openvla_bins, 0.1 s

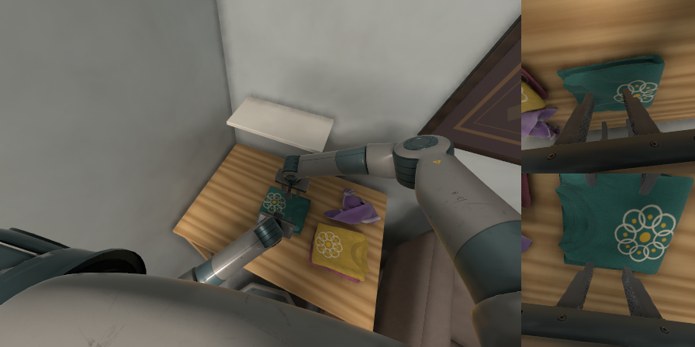R 139 85 907, 11 41 91, -91 -33 26, 50. L 88 185 834, 25 5 97, -91 -34 25, 50. Base. Head 14 54. Camera 868, 0 -58 -81

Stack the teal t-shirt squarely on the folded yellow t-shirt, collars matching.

122 126 131 128 130 127 99 122 126 130 125 131 126 100 128 128 128 128 128
